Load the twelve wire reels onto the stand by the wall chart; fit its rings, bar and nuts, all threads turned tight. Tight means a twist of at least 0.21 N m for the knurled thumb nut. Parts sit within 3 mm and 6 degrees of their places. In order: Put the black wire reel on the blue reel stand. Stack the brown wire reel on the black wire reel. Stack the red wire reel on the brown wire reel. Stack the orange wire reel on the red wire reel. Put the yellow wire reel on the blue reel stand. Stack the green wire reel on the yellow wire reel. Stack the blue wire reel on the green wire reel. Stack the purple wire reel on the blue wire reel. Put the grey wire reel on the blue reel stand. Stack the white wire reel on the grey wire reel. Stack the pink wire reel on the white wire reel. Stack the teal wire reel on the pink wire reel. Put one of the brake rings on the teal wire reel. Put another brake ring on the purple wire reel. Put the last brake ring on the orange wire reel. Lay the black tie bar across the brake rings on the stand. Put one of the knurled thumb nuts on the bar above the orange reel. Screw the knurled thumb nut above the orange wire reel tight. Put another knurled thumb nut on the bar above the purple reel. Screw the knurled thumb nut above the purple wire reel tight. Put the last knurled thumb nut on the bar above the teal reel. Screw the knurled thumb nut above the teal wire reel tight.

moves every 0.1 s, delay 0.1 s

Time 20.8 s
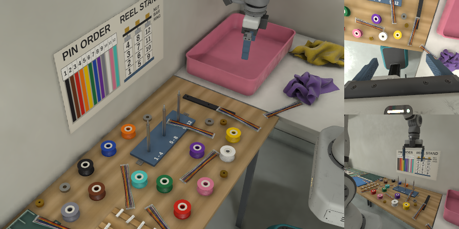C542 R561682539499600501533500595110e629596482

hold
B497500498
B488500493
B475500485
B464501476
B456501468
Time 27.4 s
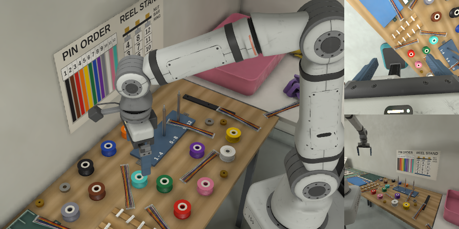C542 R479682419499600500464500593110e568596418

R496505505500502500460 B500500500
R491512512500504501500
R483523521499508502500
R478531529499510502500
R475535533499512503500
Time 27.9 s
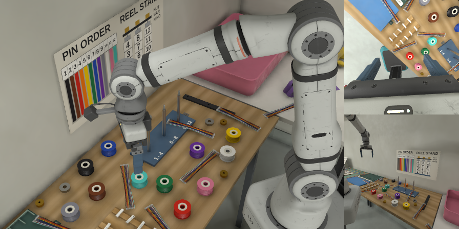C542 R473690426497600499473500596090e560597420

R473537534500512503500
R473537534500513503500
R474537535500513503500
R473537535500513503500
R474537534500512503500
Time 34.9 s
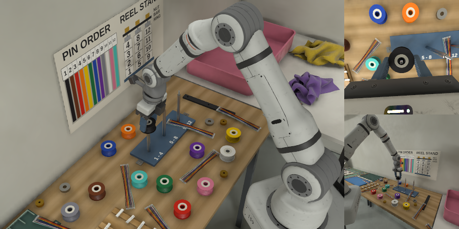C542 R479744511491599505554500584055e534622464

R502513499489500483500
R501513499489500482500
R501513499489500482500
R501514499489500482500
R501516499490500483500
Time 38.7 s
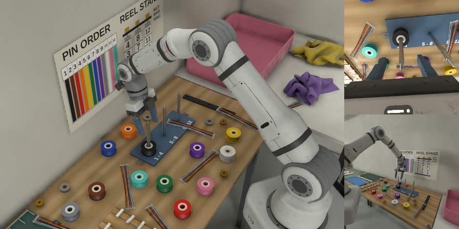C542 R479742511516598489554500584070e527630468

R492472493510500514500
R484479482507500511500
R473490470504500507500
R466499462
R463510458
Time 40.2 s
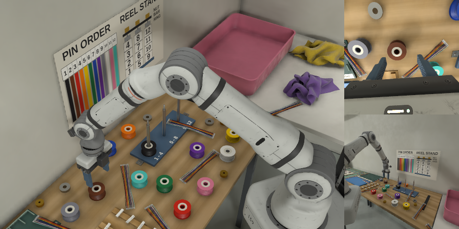C542 R438764464499600500554500584070e504642444

R496513497
R500504499
R501500500
hold
hold
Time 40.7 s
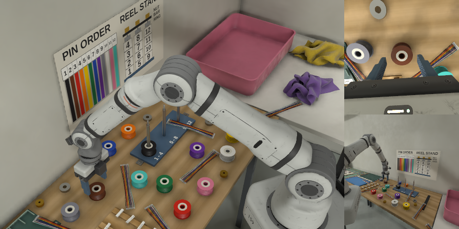C542 R437766464499600500554500584070e502644444

R500500500
R500502500
R500510500
R500517500
R500520500
R500516500
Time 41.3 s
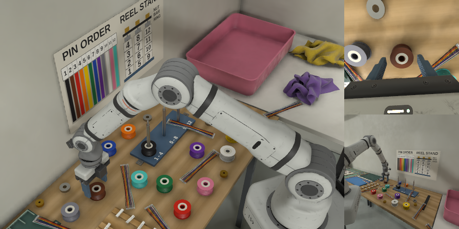C542 R437772464499600500554500584070e500648444

R501510500
hold
hold
R500499500500500500481
hold
hold
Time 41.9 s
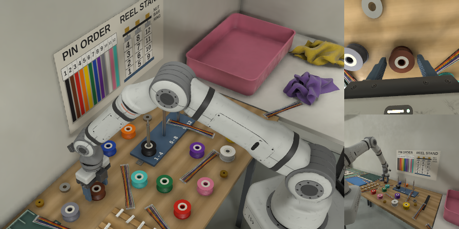C542 R437774464499600500554500584063e500650444

hold
hold
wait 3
R500490501
R502478503
R509464511
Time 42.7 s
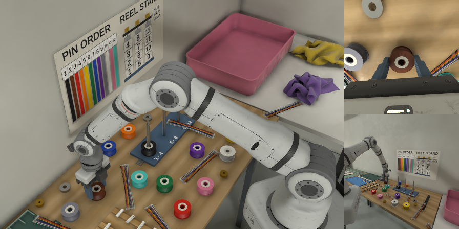C542 R437771464499600500554500584055e501647444

R517458519
R524459528
R529463533
R531467536
R531467536
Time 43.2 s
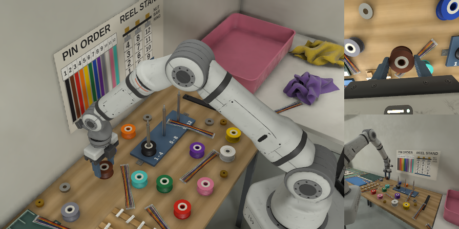C542 R448753476499600500554501584055e513632450

R531467536
R531467536
R531467536
R531468536
R532473538
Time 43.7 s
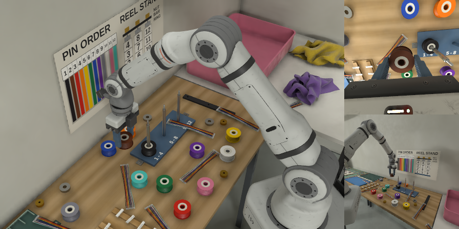C542 R463737494499600500554501584055e528621455

R533479538
R530489534
R524495527
R515500517
R507500508
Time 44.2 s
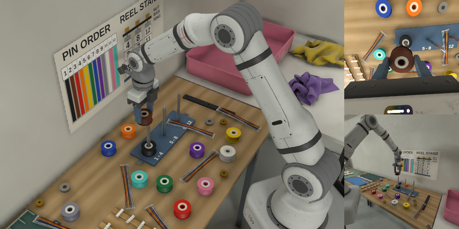C542 R478730510499600500554500584055e536618461

hold
hold
hold
R500508500
R500517500
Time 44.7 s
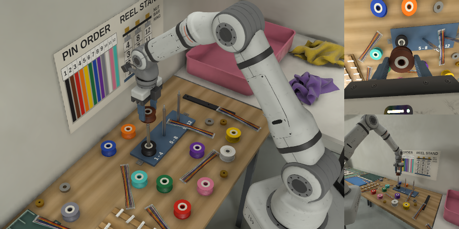C542 R479730511499600500554500584055e536618461

R500525500
R499527501
R500525500498500497500
R500521500496500494500
R501520499493500489500
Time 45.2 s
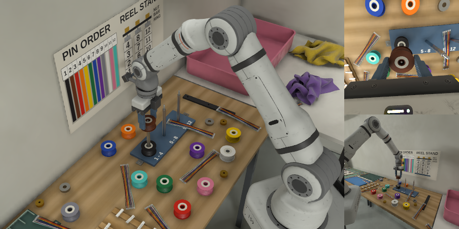C542 R479742511502600499554500584055e530625466

R501521499491500485500
R502521499490500483500
R501519500490500484500
R501517499490500485500
R501516499491500486500
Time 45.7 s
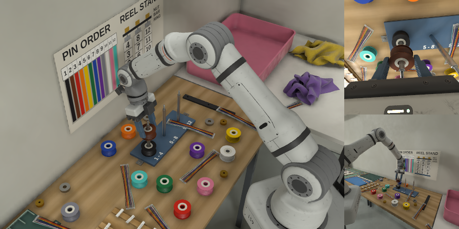C542 R479752511526595483555500584054e519643474

R501519499494500490500
R501521500497500495500
R501521500
R501518500
R500511500
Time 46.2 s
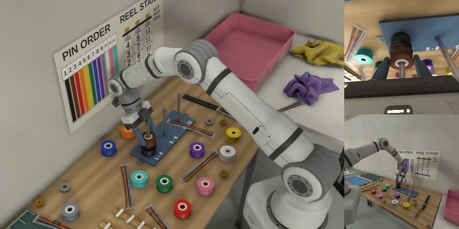C542 R479762511537590476554500584054e514655477

hold
hold
hold
R500500500500500500516
hold
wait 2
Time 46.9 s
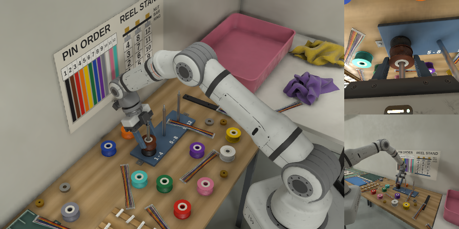C542 R479764511537590476554500584059e514656477

hold
hold
R501495500
R501485500
R500476500501500501500
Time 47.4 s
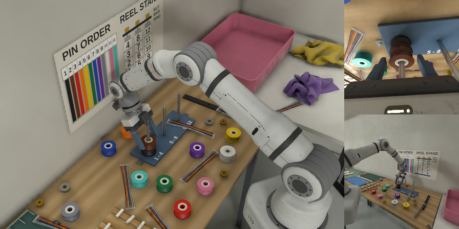C542 R479762511537590476554500584070e515654477

R499472500503500504500
R499475500505500509500
R500478500508500513500
R500481501510500516500
R499483501511500516500
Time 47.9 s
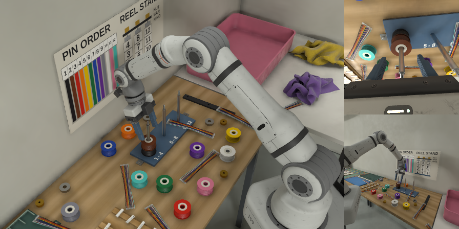C542 R479750511522597486554500584070e522637471

R500485498510500516500
R502487494509500515500
R507493483507500511500
R514502469
R519510457
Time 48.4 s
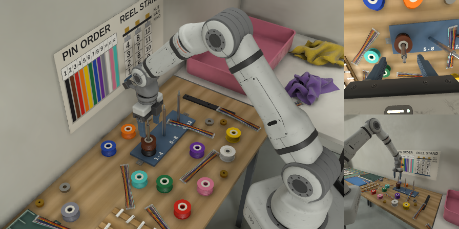C542 R482745504501600499555500584070e532622462

R522513452499500499500
R524513451498500498500
R524514450
R523514450498500498500
R523514450498500498500
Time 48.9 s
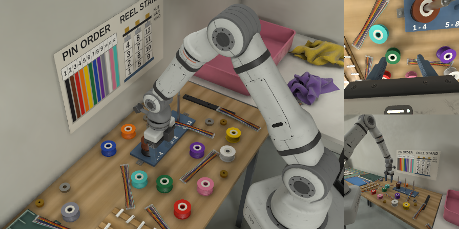C542 R493752480503600498554500584070e533616453

R524514451498500497500
R524514451
R523514451498500498500
R523513451498500498500
R520516458498500498500
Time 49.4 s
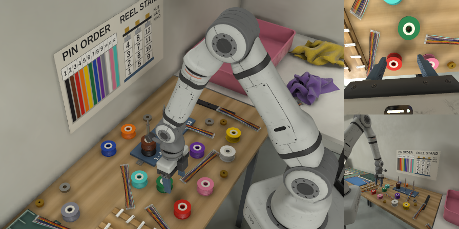C542 R504760455507600495555500584070e530615444

R514520471499500498500
R507519485
R502513494499500499500
hold
R500501500
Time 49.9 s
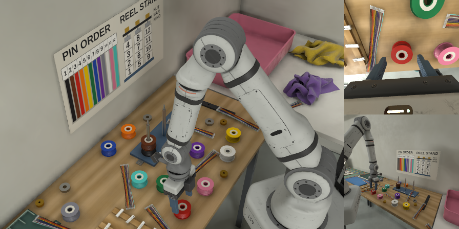C542 R508767447509599494554500584070e524619442

R500500501
hold
hold
R500508500
R500516500
R500521500
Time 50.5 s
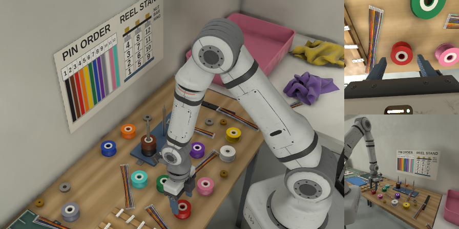C542 R508770447509599494555500584070e521621443

R500518500
R501510500
hold
R500500500
R500500500500500500481
hold
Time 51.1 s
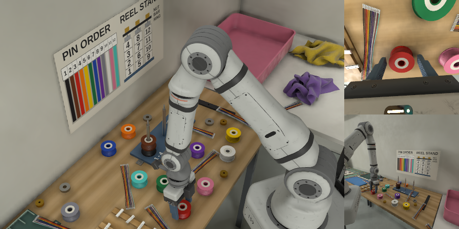C542 R508775447509599494555500584070e517625445

hold
hold
hold
hold
hold
hold
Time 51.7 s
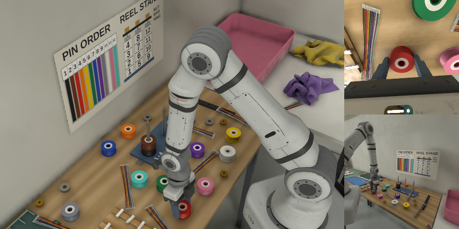C542 R508775447509599494555500584054e517625445

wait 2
R500490501
R499480503
R495467511
R490461521
R484462533
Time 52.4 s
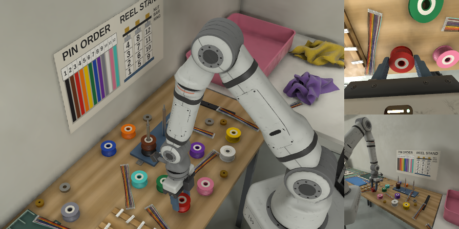C542 R506764451509599494555500584054e527617443

R482468539
R480472542
R480472543
R480472543
R480471543
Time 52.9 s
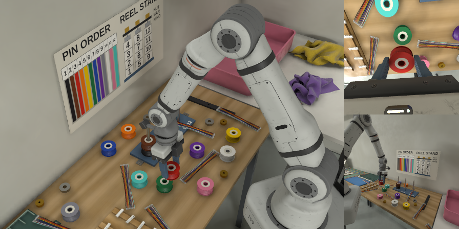C542 R497748472509599493555501584054e535613449

R480472542
R480472542
R480473543
R479473543
R479478544
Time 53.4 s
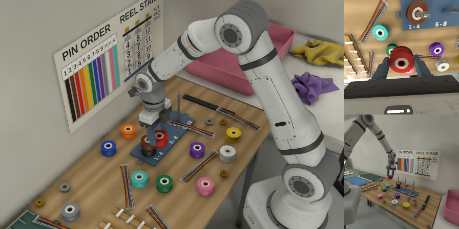C542 R487734493509599493554500584054e537615455

R479484544
R482492539
R485497531
R491500519
R496500509
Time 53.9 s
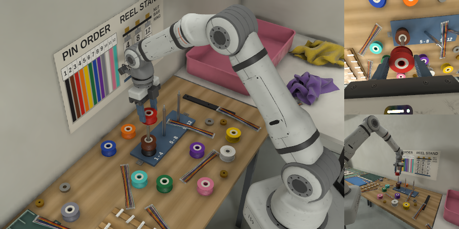C542 R479730511509599494554500584054e532622463

hold
hold
hold
R500507500
R499516500
R499524500
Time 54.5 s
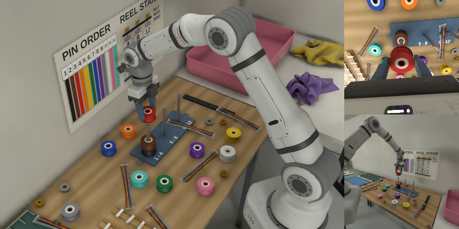C542 R479733511509599494554500584054e531624464

R500527500
R501529499
R501531499
R500533500
R500533500
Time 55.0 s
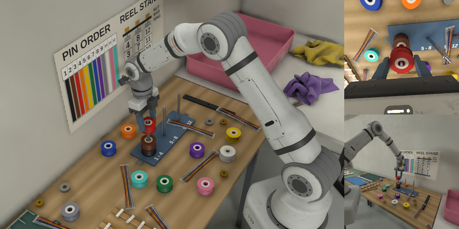C542 R478746511509599494555500584054e527630468

R500527500
R500519500
R500509500
hold
hold
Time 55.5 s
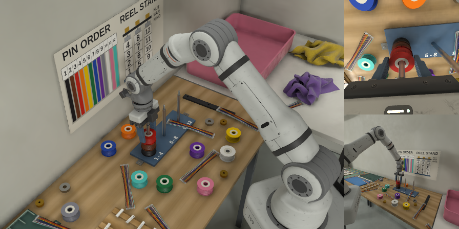C542 R478757511509599494554500584054e524635471

R500500500500500500515
hold
hold
hold
R500498500
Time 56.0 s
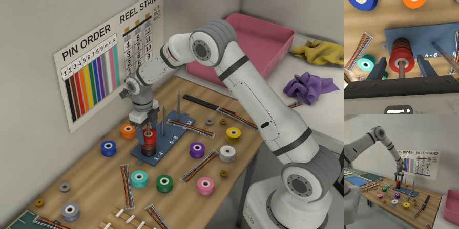C542 R478757511509599494554500584069e524635471

R500490500501500501500
R499482501502500503500
R498474502504500506500
R495474506505500507500
R487486515504500506500
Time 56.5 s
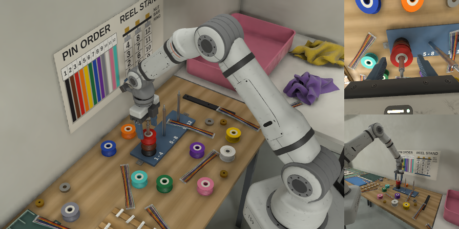C542 R477748512503600499554500584069e528628467

R479504525502500504500
R472520534
R469527537
R468528537
R469528535
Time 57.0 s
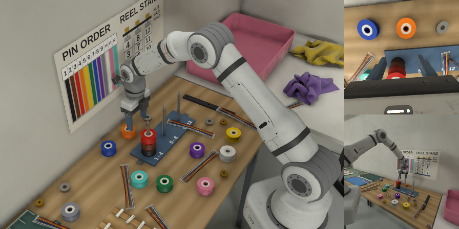C542 R464755528500600500554500584069e521644476

R476529527
R486528517
R494519507
R498509503
hold
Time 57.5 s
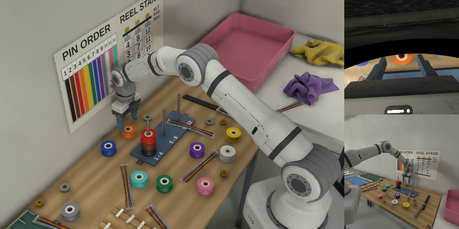C542 R457766536499600500554500584069e516660482

hold
hold
R500508500
R500517500
R500521500
R500518500
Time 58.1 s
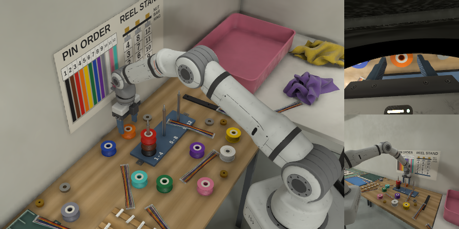C542 R457771536499600500554500584069e515663483

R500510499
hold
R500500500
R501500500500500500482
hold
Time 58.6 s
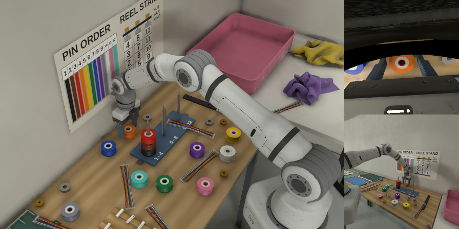C542 R457774536499600500554500584069e515665483

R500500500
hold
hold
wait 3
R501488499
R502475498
